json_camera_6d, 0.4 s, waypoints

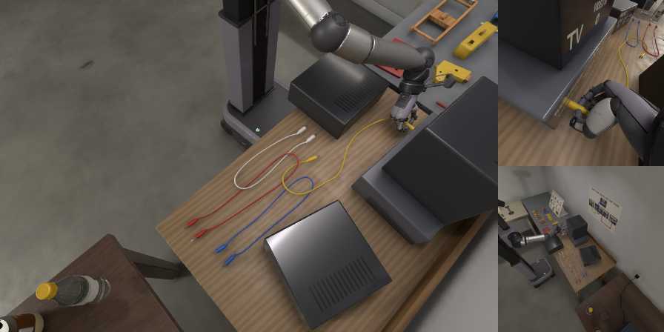R 500 -122 868, 54 55 64, -72 69 1, 1, tips 13 29 90, 15 47 92, 5 38 53, -9 36 47. Base. Camera 1560, -2 -40 -92
{"arm": {"position": [0.500, -0.122, 0.868], "rotation": [0.435, 0.473, -0.766, -0.724, 0.690, 0.015], "gripper": 0.001, "thumb": [0.013, 0.029, 0.090], "index": [0.015, 0.047, 0.092], "middle": [0.005, 0.038, 0.053], "ring": [-0.009, 0.036, 0.047]}, "base": [0.000, 0.000, 0.000]}

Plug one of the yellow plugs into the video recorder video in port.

{"arm": {"position": [0.507, -0.115, 0.864], "rotation": [0.436, 0.471, -0.767, -0.722, 0.692, 0.014], "gripper": 0.000, "thumb": [0.018, 0.047, 0.079], "index": [0.020, 0.028, 0.078], "middle": [0.005, 0.037, 0.053], "ring": [-0.009, 0.036, 0.047]}, "base": [0.000, 0.000, 0.000]}
